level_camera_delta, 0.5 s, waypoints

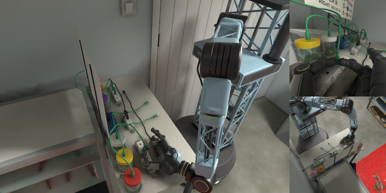R 10 782 513, -85 7 52, 52 1 85, 5, tips 0 -16 159, 30 95 176, 0 12 161, -30 97 176. Camera 1678, 1 67 74, 100 -1 0

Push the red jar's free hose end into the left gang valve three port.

R499504500500500499495t500517488i500500500m500474481r500499500
